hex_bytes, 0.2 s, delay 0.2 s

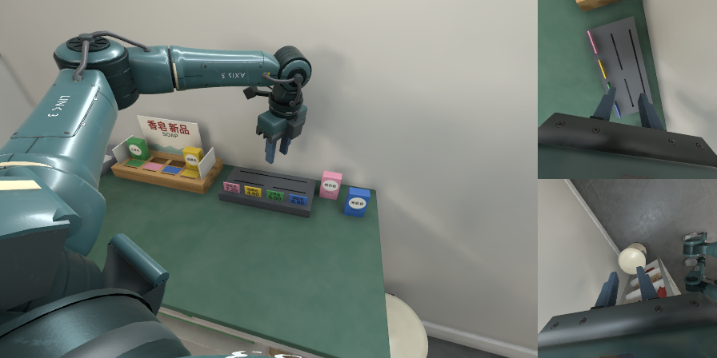R 457 301 98, 18 98 11, -60 20 -78, 32. L 20 339 501, -10 98 14, 70 -3 71, 40. Base. Head 36 40. Camera 485, 0 64 77, 100 0 0

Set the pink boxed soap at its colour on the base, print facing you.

800800800800800800B496A48CD7FE821798671A5F800800800800800
